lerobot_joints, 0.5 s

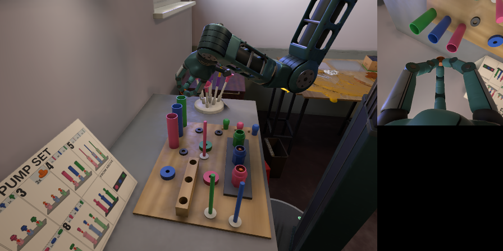R joints -46 8 112 -66 -112 -71, 449 151 265, 58 -7 -81, -10 98 -16, 6, tips 0 -12 153, 12 7 152, -7 4 152. Torso joints 840. Base. Camera 99 685 549, 44 -70 -56, -85 -52 -2
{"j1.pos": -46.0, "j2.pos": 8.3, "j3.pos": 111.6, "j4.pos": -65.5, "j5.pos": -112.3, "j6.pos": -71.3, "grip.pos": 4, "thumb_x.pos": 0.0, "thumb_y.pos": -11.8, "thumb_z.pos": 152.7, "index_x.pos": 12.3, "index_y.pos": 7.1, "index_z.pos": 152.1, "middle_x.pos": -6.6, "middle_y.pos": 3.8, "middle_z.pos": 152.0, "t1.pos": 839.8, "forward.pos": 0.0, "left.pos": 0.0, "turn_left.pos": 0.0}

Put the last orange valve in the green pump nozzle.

{"j1.pos": -41.7, "j2.pos": -0.7, "j3.pos": 112.4, "j4.pos": -51.6, "j5.pos": -113.2, "j6.pos": -79.3, "grip.pos": 0, "thumb_x.pos": 1.0, "thumb_y.pos": -2.8, "thumb_z.pos": 148.2, "index_x.pos": 1.7, "index_y.pos": -2.5, "index_z.pos": 145.4, "middle_x.pos": -1.7, "middle_y.pos": 2.4, "middle_z.pos": 149.3, "t1.pos": 839.8, "forward.pos": -0.1, "left.pos": 0.0, "turn_left.pos": 0.0}
